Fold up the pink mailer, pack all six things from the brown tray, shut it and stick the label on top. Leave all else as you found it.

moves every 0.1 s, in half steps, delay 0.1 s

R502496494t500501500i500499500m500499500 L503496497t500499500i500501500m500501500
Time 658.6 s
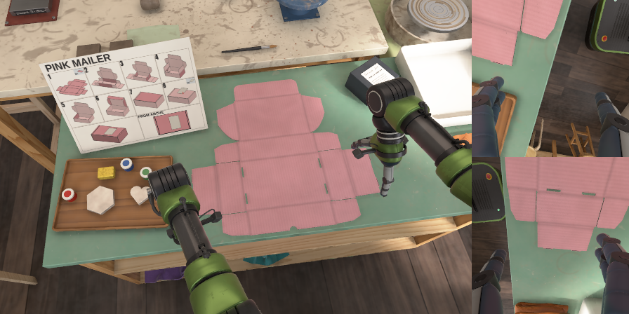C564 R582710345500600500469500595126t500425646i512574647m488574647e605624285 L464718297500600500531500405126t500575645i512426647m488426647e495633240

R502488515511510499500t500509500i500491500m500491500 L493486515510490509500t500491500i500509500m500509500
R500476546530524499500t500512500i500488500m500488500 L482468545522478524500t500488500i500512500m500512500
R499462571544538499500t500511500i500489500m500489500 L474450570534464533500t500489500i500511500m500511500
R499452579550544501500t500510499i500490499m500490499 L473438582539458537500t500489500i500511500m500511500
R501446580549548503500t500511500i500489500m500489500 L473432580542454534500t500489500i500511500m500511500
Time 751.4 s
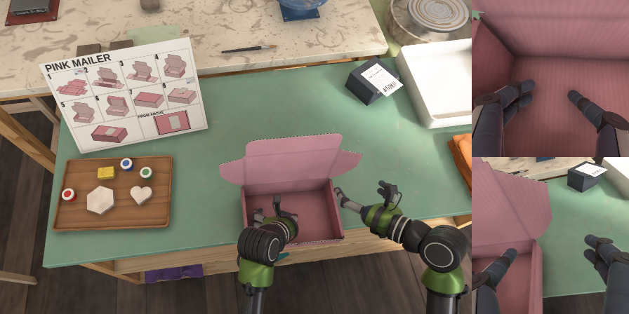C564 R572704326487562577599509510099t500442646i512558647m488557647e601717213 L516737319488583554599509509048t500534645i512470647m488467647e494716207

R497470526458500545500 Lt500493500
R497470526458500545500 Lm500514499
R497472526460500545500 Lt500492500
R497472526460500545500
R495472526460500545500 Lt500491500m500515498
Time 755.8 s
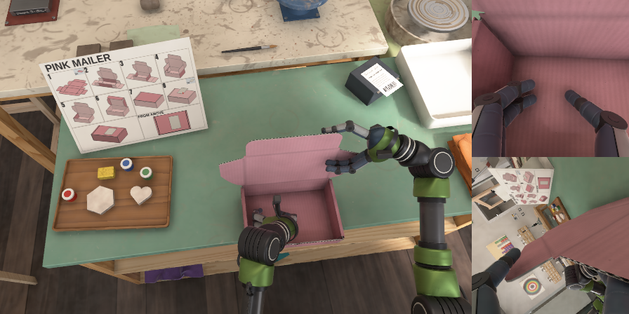C564 R549685345404528505524588459087t500448646i512552647m488553647e603705252 L515738319487584553599510508041t500530645i512470647m488473646e494716207

R485502524532508472500t500508500i500493500m500493500 Lm500483503
R486508526532510472500t500521497i500481499m500483499 Lt500515502m500482503
R489512525529510476500t500535493i500470497m500473497
R493514521529508480500t500535491i500466495m500472496
R495516520529506482500t500527493
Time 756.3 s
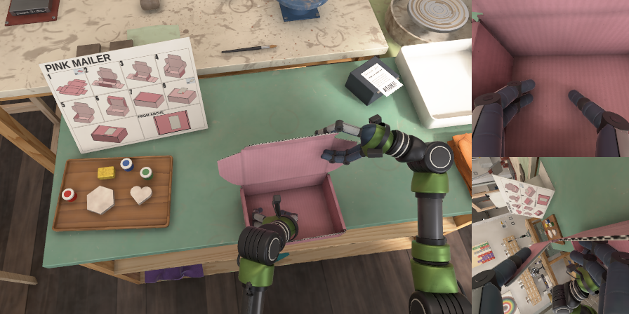C564 R546686350411543517538589475055t500466644i512546646m488531645e602704254 L515737319488583554599509509049t500535646i512470647m488468647e494716207

R497520520526506483500t500519495i500477496m500492498 Lt500509501m500488502
R498524518524504485500t500503500i500497501m500507502 Lt500507501m500489502
R500526516522504485500t500491502i500511503m500516503 Lm500490502
R500526514520502485500t500487503i500516504m500518504 Lt500506501
R498528514520502485500t500491502m500509502 Lt500505501m500491501
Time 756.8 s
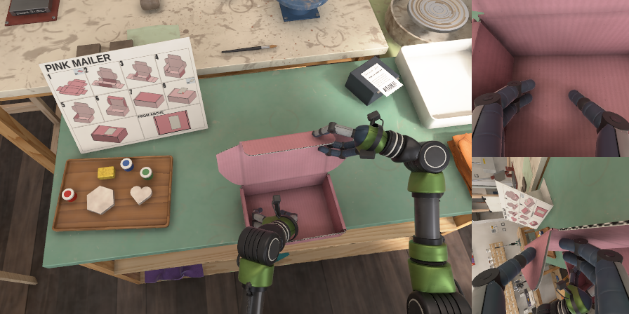C564 R545689354418549529548587490039t500469644i512521643m488528645e601703254 L515737319488583554599509509050t500535646i512470647m488466647e494716207

R494528513518504486500i500518504 Lm500492501
R494530513516504488500t500507499i500503502m500495499 Lt500505501m500493501
R496530514515504490500t500520496i500494500m500486497 Lt500505501m500495501
R498532514515504490500t500531491i500486497m500478494 Lt500504501
R498532514515504492500t500536488i500483495m500477493 Lm500496501
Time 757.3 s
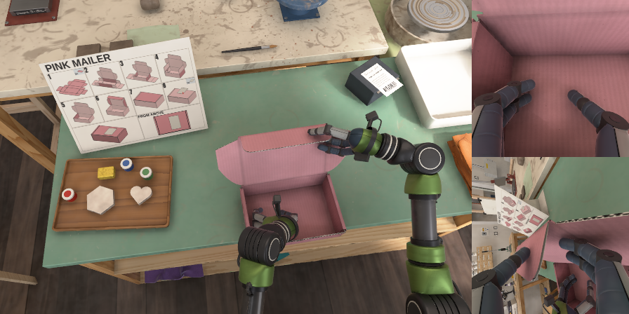C564 R545693357423551538555584499041t500465645i512519644m488527645e600704253 L516737319488583554599509509049t500534646i512470647m488465647e494716207

R500532514513504492500m500484495 Lt500503501m500497501
R500532512513504490500t500493504i500515505m500511505 Lm500498501
R501526510511504491500t500483508i500520507 Lt500502501
Rt500480508i500521506m500516506 Lt500501500m500499501
Rt500487504i500516503 Lm500500501
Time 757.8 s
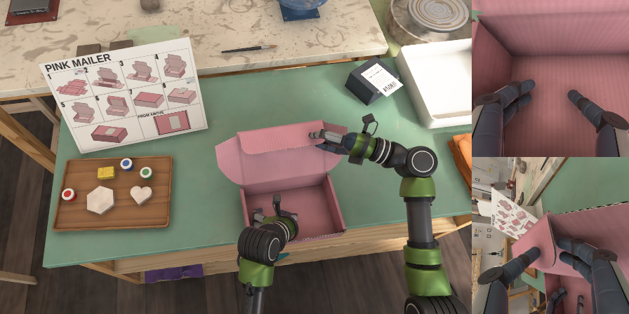C564 R545698360427551546560580507030t500474645i512520646m488523646e599705252 L516737319488583554599508509049t500534646i512470647m488465647e494716207

R498506500500500498500i500513502m500502500 Lt500501500m500501501
Rt500498501 Lm500502501
Rt500502500 Lt500499501m500503501
R498500500500500500500t500504499 L498500500500500500500
Rt500506499 Lt500498501m500504501
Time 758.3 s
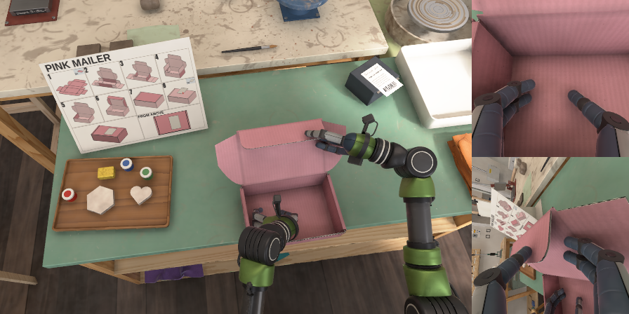C564 R545698360428551547561579507045t500465648i512528647m488526647e599705252 L516737319488583554599509509049t500534646i512470647m488466647e494716207

Rt500507498 Lm500505500
Rt500507498i500505500 Lt500497500
Rt500507498i500503500 Lm500504499
Rt500507498i500502500 L501506496t500498499m500504499
R503508496498500500500t500507498i500501500 L501520492498502502500t500498499m500504499
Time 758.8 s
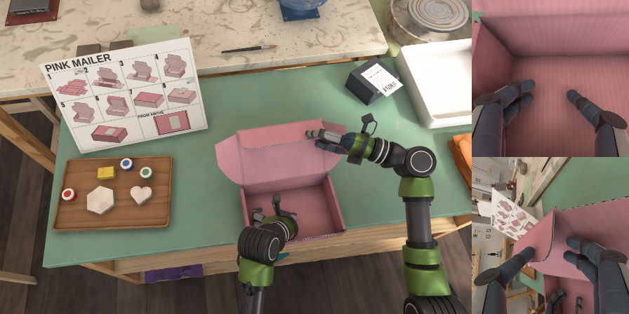C564 R545698360428551547560579508042t500469646i512531647m488526647e599705252 L515737320487583554599509509046t500532646i512470647m488469647e494716207

R505504493494500501500t500498499i500508500m500508500 L500528488496502501500m500503499
R513486482483496508500t500491499i500515499m500513500 L500530488
R520464472472494516500t500489500i500516500
R527450467465492520500t500491500i500515500
R533446466465492522500t500495500i500510500 L498514488m500505500
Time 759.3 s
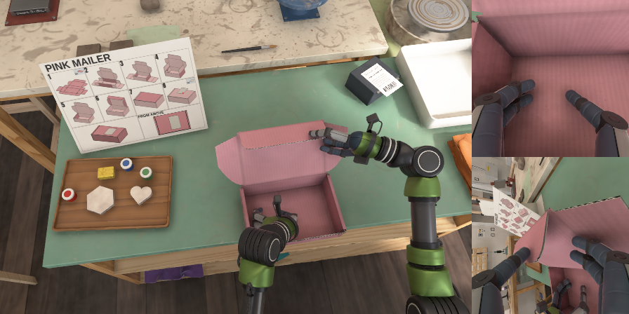C564 R548693356423551538554584498064t500459645i512543647m488538647e601705252 L516738320488583555599509509044t500530645i512470647m488468646e494716206

R538446469467494520500i500508499 L496472483t500501501
R544450472471496518500t500507500i500495500m500496500 L494424481
R550452472474498515500t500518497i500483499m500488498 L486380482
R556456473478498515500t500529493i500473497m500479496 L474368480502502498500m500498501
R560458476478500513500t500496500i500496500m500504500 L455382486511508491500
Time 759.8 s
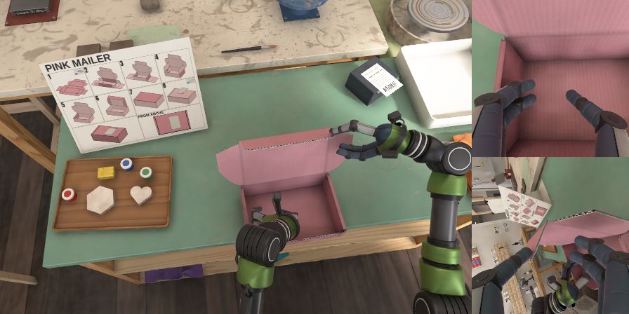C564 R557683350416547525544588481050t500468644i512539646m488532646e605704253 L514724317488584553599509508043t500531646i512470647m488473646e494716208

R555466479487500510500t500498503i500500501m500500502 L438402498522516483500t500498499i500502499m500501500
R540484485510500499500i500502502m500503502 L426436512533526476500t500493498i500505499m500505499
R526502489536500489500t500509500i500493500m500492500 L420462522542530469500t500498500i500502500m500502500
R517512492553500483500t500501500i500496500m500498500 L420478528549532466500m500499500
R517516494557500481500i500497500 L420482528551532466500
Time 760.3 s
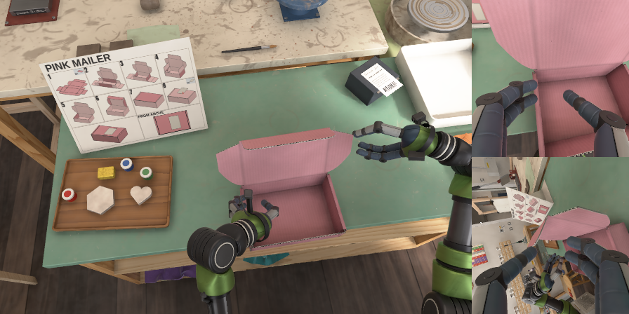C564 R567679347415545528543589486037t500474645i512530646m488527646e609705252 L501707319511571570599493492037t500528645i512473646m488474646e489715210

R519516494557500481500i500499500 L419482530551532466500
R519518496557500481500 L421482530549534466500
R519518496557498481500 L421482532549534464500
R517518494557498481500 L424482540547532466500
R517518494557500481500 L433484566540526471500
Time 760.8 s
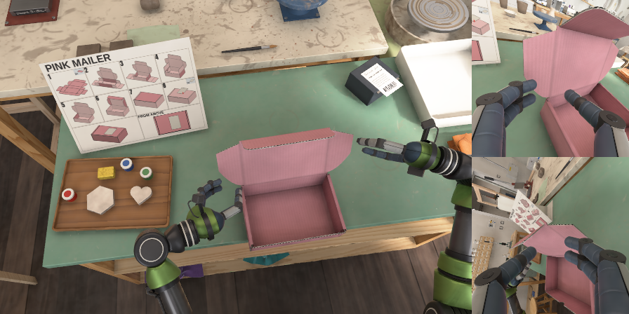C564 R571683347422539549556578528040t500471645i512529646m488528647e609707246 L482702327548529582587475458040t500529646i512472647m488472646e479713215

R519518494557500481500 L448488588531518480500
R521518497557500481500 L468492589
R521520497557500481500 L485496571
R519518494557500481500 L497498540500500500500
R517522496555498481500
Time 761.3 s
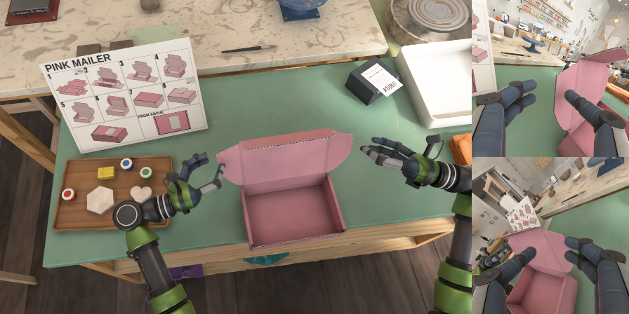C564 R575686347426526562565553555040t500471645i512529646m488528647e610709242 L475700343557513581581474447040t500529646i512472647m488472646e470705230

R509540505551498483500
R500554516540500485500
R489562523525500491500 L500500498
R485550522
R490530513
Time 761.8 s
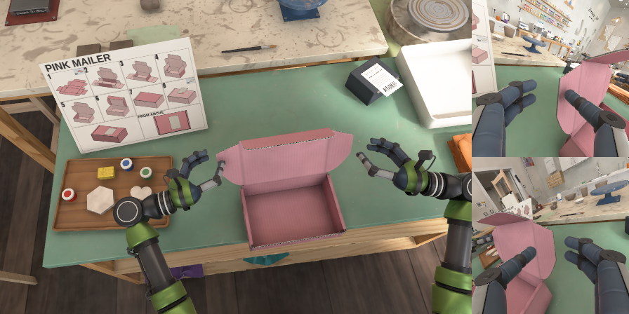C564 R576696350428513568569526568040t500471645i512529646m488528647e609710240 L475700344557513581581474447040t500529646i512472647m488472646e469704232

R496512503
hold
hold
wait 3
R502496498 L503496496
L503496494
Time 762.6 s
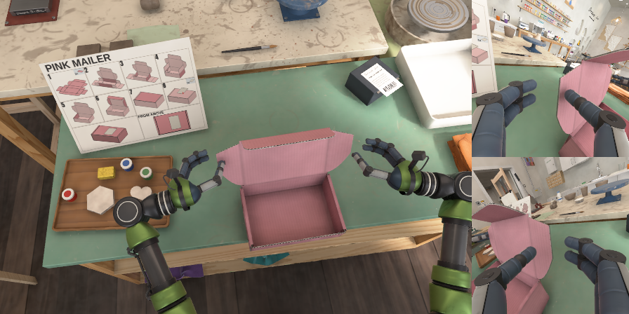C564 R575699351428513568569526568040t500471645i512529646m488528647e609710241 L475701344557513581581474447040t500529646i512472647m488472646e469704232

R503496496 L503496494
R503498496
hold
hold
R498498500 L504498497
R483498506500498500500 L519498496500496500500
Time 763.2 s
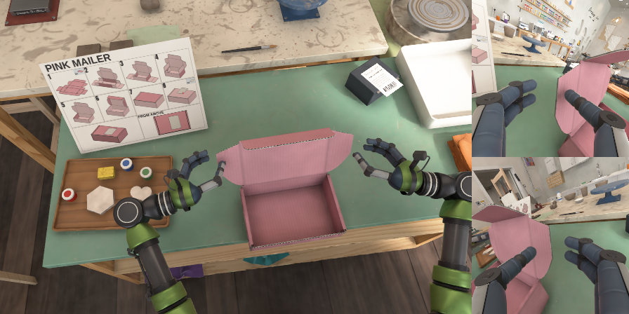C564 R575699351428513568569526568040t500471645i512529646m488528647e609710241 L475700344557513581581474447040t500529646i512472647m488472646e469705232

R468500512500496500500 L537498497500492500500
R457500517500494500500 L549496498500490500500
R455502520498492500500t500504500i500496500m500496500 L551496499500488500500t500495500i500504500m500504500
R453500520498492500500m500495500 L537496497i500505500m500505500
R457500518498492500500t500505500i500496500m500495500 Lt500495500i500505500
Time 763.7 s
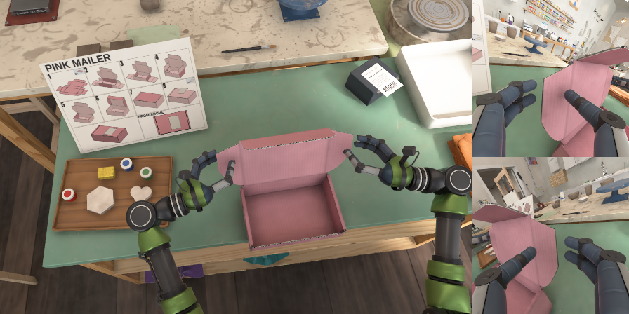C564 R568699354426514566567526570039t500471645i512528646m488527647e608708245 L482700344553514584584474452039t500528646i512473647m488472646e474708228

R470500512t500504500i500496500m500495500 Lt500495500i500505500m500505500
R485498504t500504500i500496500m500495500 L501498496t500495500i500505500m500505500
Rt500504500i500496500m500495500 L501498494t500495500i500505500m500505500
Rt500504500i500496500m500495500 L501496492t500495500i500505500m500505500
R501496494t500504500i500496500m500495500 L503494490t500495500i500505500m500505500
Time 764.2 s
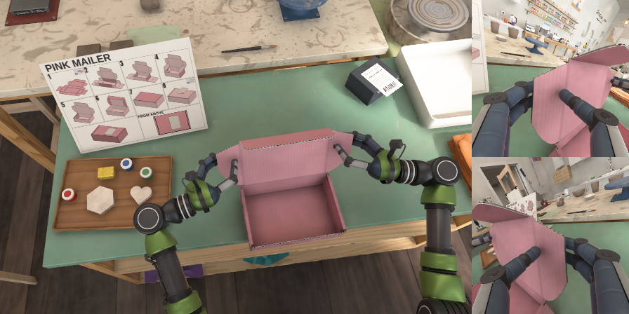C564 R562699357424514563564526572025t500478645i512522646m488520647e606706248 L485700344551514585585474453023t500520646i512480647m488480646e476709226

R501496490t500504500i500496500m500495500 L504494488t500495500i500505500m500505500
R500494486t500504500i500496500m500495500 L506494487t500495500i500505500m500505500
R498494484t500504500i500496500m500495500 L506492485t500495500i500505500m500505500
R496492483t500504500i500496500m500495500 L508492485t500495500i500501500m500505500
R494492483498500498500t500504500i500496500m500495500 L510492485498502502500t500499500m500505500
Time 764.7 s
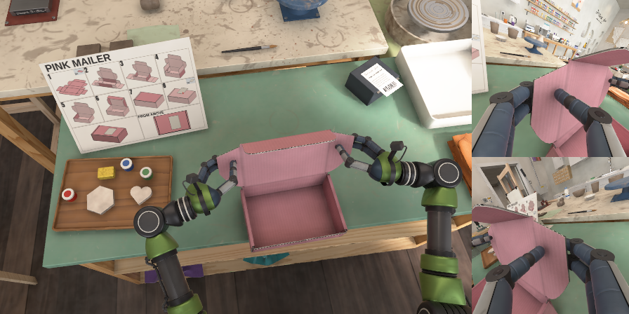C564 R562699355424514563564526572013t500484645i512516646m488513647e606707247 L486699341551514585585474453010t500514646i512486647m488486647e477710224

R492490485495498495500t500504500i500496500m500500499 L514490488494502503500t500494497i500506498m500504498
R490490487491500489500t500499500i500496500 L515490492489500507500t500483491i500515494m500513494
R485490492490516481500i500496500 L520488501484484516500t500473484i500523489m500521489
R480490497490536470500i500496500 L525490509481466524500t500473483i500523488m500523488
R477488505490550466500t500506498i500496499m500496499 L528488518478454529500t500476485m500523488
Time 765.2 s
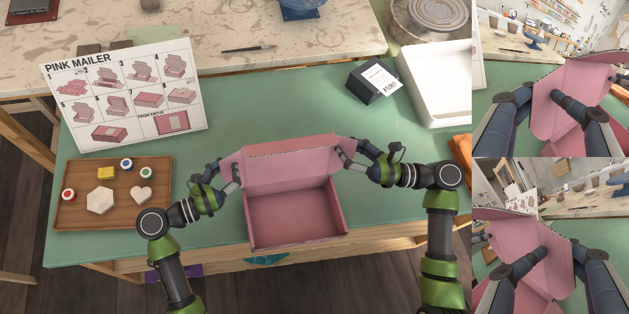C564 R560697352426522564568525569008t500487645i512511647m488512646e605708245 L488697340549521585586475456000t500507643i512490646m488490646e478710223

R474486513488556466500t500519492i500488494m500487495 L529488524478448529500t500478487i500523488
R471488522488560466500t500528484i500480489m500479490 L529490536478444529500m500524487
R468492530488564466500t500525484i500477487m500478488 L530492544478440527500t500480488
R465492534488564466500t500520488i500476487m500476488 L532492551480440528500
R465492534488564470500 L532490549480442526500
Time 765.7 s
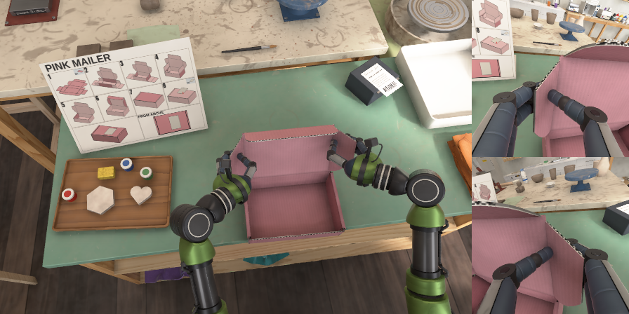C564 R556696357467544584594508533000t500496641i512510646m488510645e598711238 L493697347507544590600492497000t500504642i512491645m488490645e486712221

R468492530491558475500m500476488 L530492544485448522500
R472494527495550479500i500476487 L525492538490454517500
R480496517498534486500t500518490m500476487 L519494525494470511500
R487496510501516494500t500514493i500481491m500481491 L512496514t500484491i500516493m500517492
R500498502501490504500t500505498i500493498m500493498 L502498502503510496500t500494497i500506498m500506498
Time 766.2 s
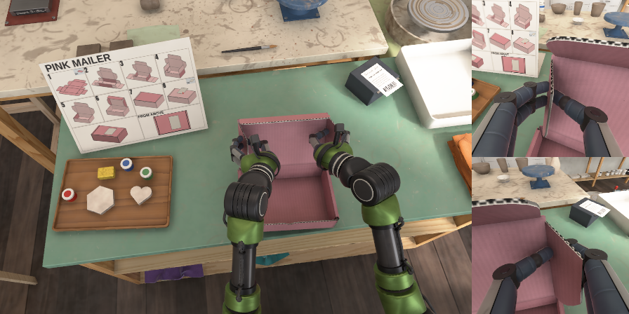C564 R551696364511551585599491492000t500496641i512509645m488510646e587708244 L497696356466551579594509534000t500506643i512492645m488491645e494708231

R510498499502470512500t500499500i500501500m500501500 L493500495506530489500t500501500i500499500m500499500
R518500498506456519500t500498500i500502500m500502500 L485500492510546483500t500501499i500498500m500498500
R522500499509450523500t500497500i500503499m500502499 L479500493515552480500t500502499i500497500m500497500
R526502501511446526500t500496500i500503499m500503499 L474502497517554478500t500504500i500497500m500497500
R528500504512446528500t500483503i500513500m500512500 L472502496519554476500t500515502i500486501m500486501
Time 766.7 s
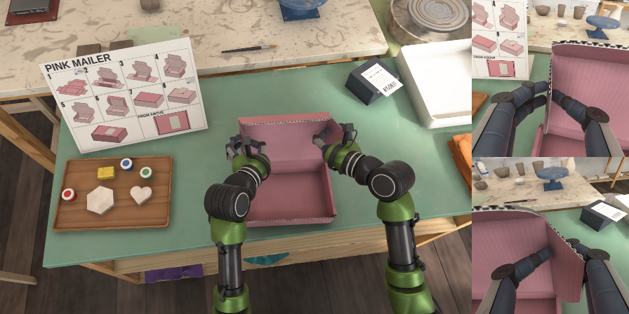C564 R553696364489549587599500513002t500494642i512513646m488513646e593709243 L495696356487548587599500514002t500508643i512489645m488488645e489709229

R530498500512452528500t500479503i500518500m500515500 L471498492519550476500t500519502i500481500m500480500
R533494492511458526500m500512501 L470494484517544478500t500516502i500486501m500486501
R548486472509464521500t500491501i500507500 L461484462515536482500i500493501m500494501
R562476456508470519500t500496501i500501501 L451476441512530483500i500499501
R574472445504478513500 L443472428508522489500t500502500m500501500
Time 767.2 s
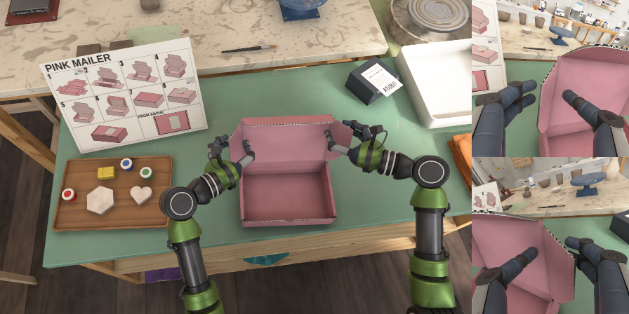C564 R559695364450536579587516547038t500473645i512530646m488527647e602708246 L489695354527535590596485477038t500527645i512472646m488471646e480708230

R578472444503486508500 L440474423505514493500
R580474446i500499500 L437476425
R578476448 L439476429
R566478456 L447480441
R551484466 L460484454
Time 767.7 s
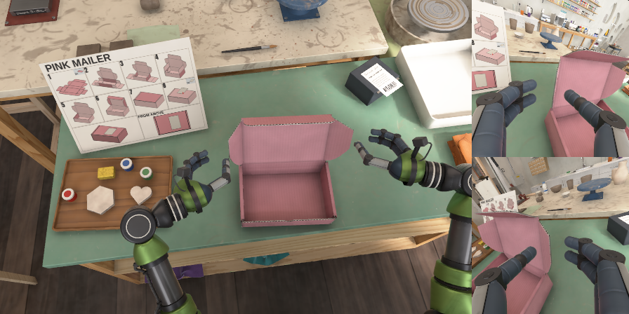C564 R578689351440530574580520557040t500471645i512529647m488528647e610710241 L475689336538529588592480467040t500529645i512472647m488472647e474710222

R529492480 L477490473
R513496492
hold
hold
hold
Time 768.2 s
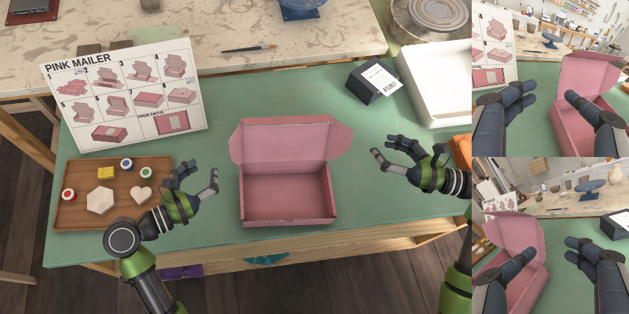C564 R583687348440530574580520557040t500471645i512528647m488528647e611710240 L471687332538530588592480467040t500529645i512472647m488472647e473710221

hold
R501490496e500492502 L500492498e500492502
R501478496e500480502 L500480498e500478502
R500462498e500462502 L500462498e500462502
R500448498e501452504 L500448498e497450504
R500436498e501446506 L500436498e497446506
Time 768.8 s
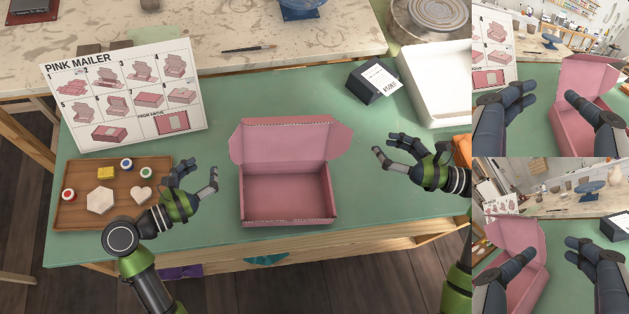C564 R583684348440530574580520556040t500471645i512528647m488528647e611707240 L471684332538530588592480467040t500529645i512472647m488472647e473707221

R500436498e501446506 L500436498e497446506
R500442498e501448504 L500442498e497446504
R500448498e500448502 L500448498e500448502
R500450498e500448502 L500450498e500448502
R501448496e500448502 L501446496e500448502
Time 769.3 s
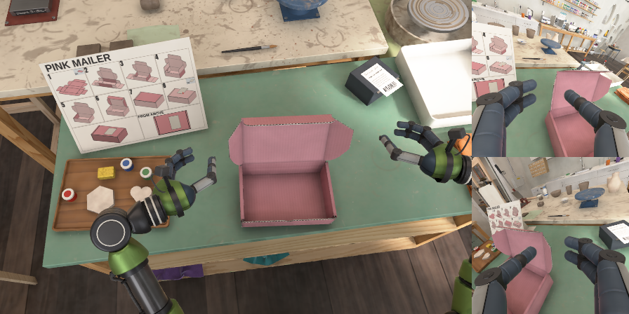C564 R583670348440530574580520556040t500471645i512528647m488528647e611693241 L471670332538530588592480467040t500529645i512472647m488472647e473693222

R501450496e500448502 L501448496e500448502
R501446496e500448502 L501446496e500448502
R500448498e500448502 L500448498e500448502
R500448498e500448502 L500448498e500448502
R500456498e500450500 L500456498e500450500
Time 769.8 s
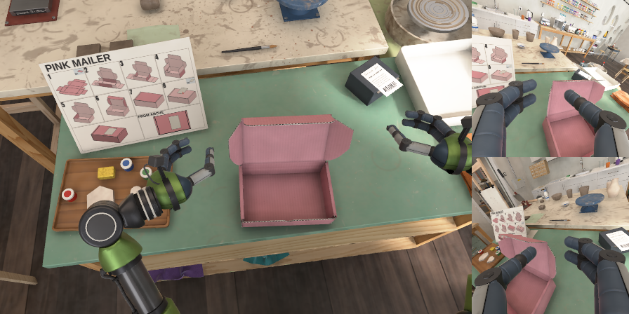C564 R583660347440530574580520556040t500471645i512528647m488528647e611684241 L471660332538530588592480467040t500529645i512472647m488472647e473684222

R500468498e498456498 L500468498e502456498
R500482498
hold
hold
hold
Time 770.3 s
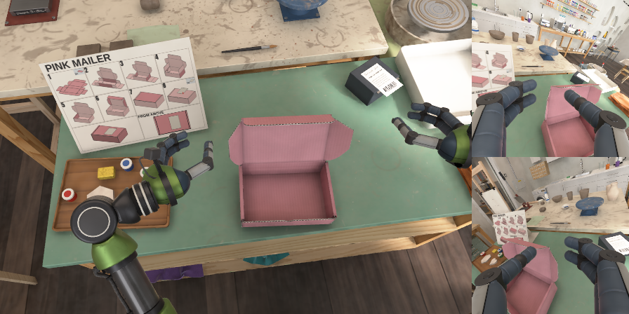C564 R583654347440530574580520556040t500471645i512528647m488528647e611676240 L471654332538530588592480467040t500529645i512472647m488472647e473676221

L500496498
hold
B501501500
B506509500
B514522500
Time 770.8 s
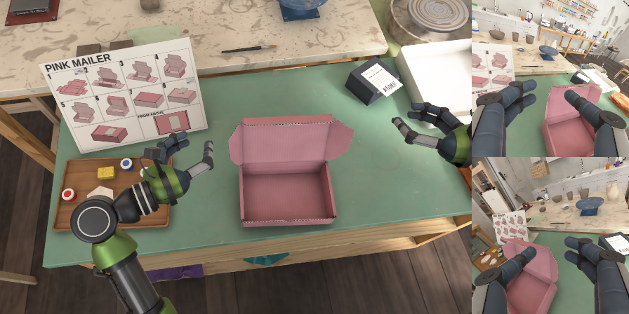C564 R583653348440530574580520556040t500471645i512528647m488528647e609676241 L471653332538530588592480467040t500529645i512472647m488472647e472676222

B521534499
B526541499
B527542500
B523537500
B516526500
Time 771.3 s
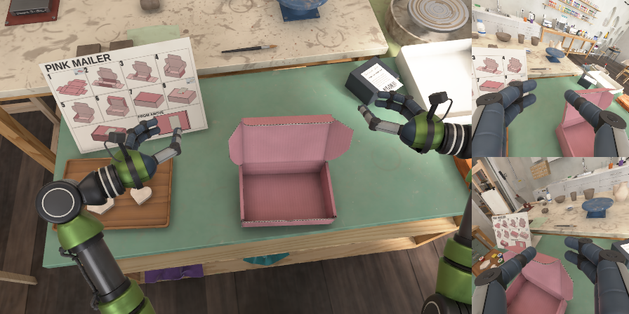C564 R563654357440531574580520556040t500471645i512528647m488528647e592676249 L451654342538530587592480467040t500529645i512472647m488472647e454676230

B507512500
hold
hold
hold
hold
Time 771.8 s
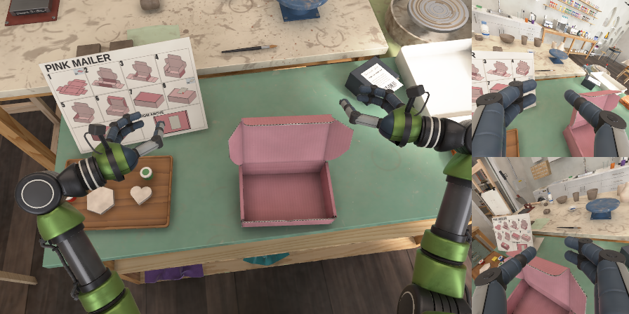C564 R558653359440530574580520556040t500471645i512528647m488528647e585676252 L446653343538530587592481466040t500529645i512472647m488472647e447676233

hold
hold
hold
hold
hold
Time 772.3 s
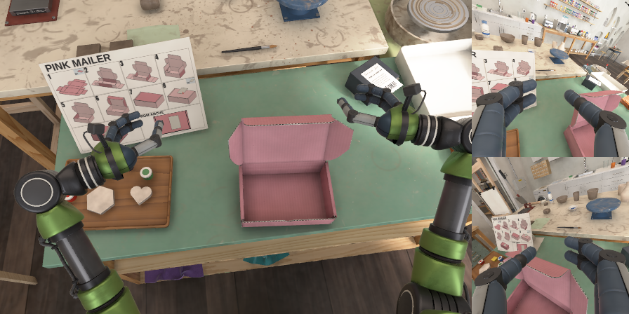C564 R556653360440531574580520556040t500471645i512528647m488528647e584676252 L444654345538530587592480467040t500529645i512472647m488472647e447676233

hold
hold
R532498500 L484542502485488504500t500504500i500497500m500497500
R566498501 L469584502471476508500t500507500i500493500m500493500
R593498500 L461614503460468511500
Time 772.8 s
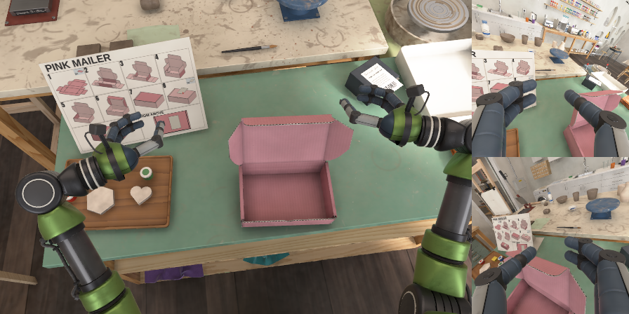C564 R558653360440530574580520556040t500471645i512528647m488528647e585676252 L444655344537532587593480468041t500530645i512472647m488472647e447676233

R595500500 L461618503460466511500
R566498501 L459618505460464511500
L457620504458464513500
R506498499 L455622506458464513500
L455620506458466513500
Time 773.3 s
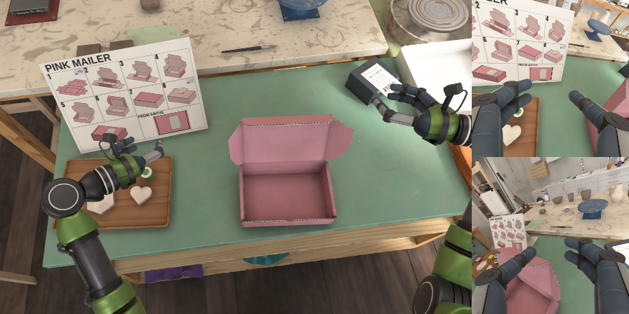C564 R575653360440530574580520556040t500471645i512528647m488528647e591674255 L435682346511560579599483499053t500536645i512465647m488466647e450678229

L457620506458466513500
L459614507460466511500
L465598503466470510500
L473574503473478508500
L484542500483486506500
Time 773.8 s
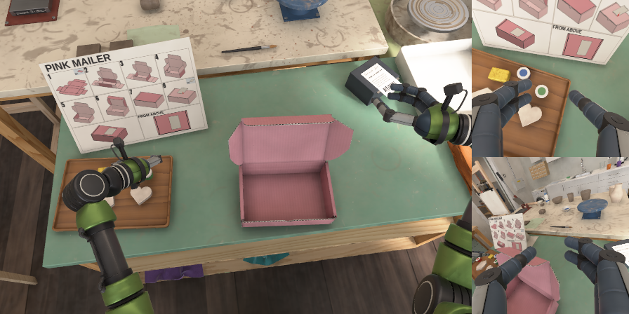C564 R574653360440530574580520556040t500471645i512528647m488528647e591674255 L424709347487581557596495528053t500536645i512465647m488465647e451677233

L492518499
hold
hold
hold
L499522504494500497500
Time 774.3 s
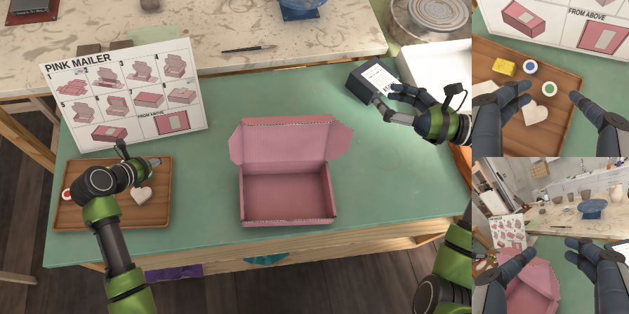C564 R574653360440530574580520556040t500471645i512528647m488528647e591674255 L422715347482585549594500534053t500536645i512465647m488465647e451676235

L497546510489500494500
L494564515485500494500
L492568513485500494500
L494568511486500496500
L495566505490500497500
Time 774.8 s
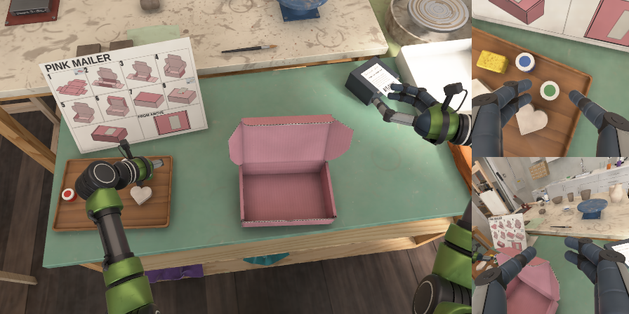C564 R574653360440530574580520556040t500471645i512528647m488528647e591674255 L421727350485590541594500534053t500536645i512465647m488465647e448673241

L498556502
L498542498
L500524498
L500508498500500500500
hold
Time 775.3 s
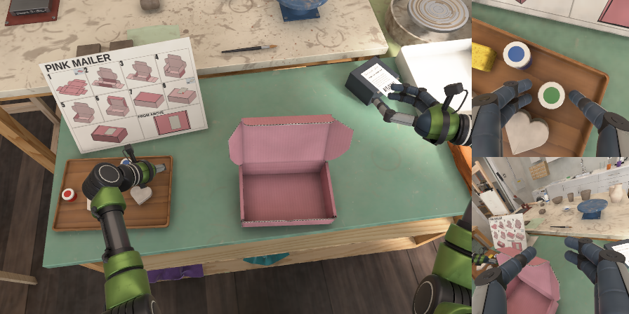C564 R574653360440530574580520556040t500471645i512528647m488528647e591674255 L421736351486591539594500534053t500536645i512465647m488466646e446671245

Lt500496500i500504500m500504501
Lt500495500i500505500
Li500505500
Lt500495500i500505499m500505500
Lt500495500i500505499
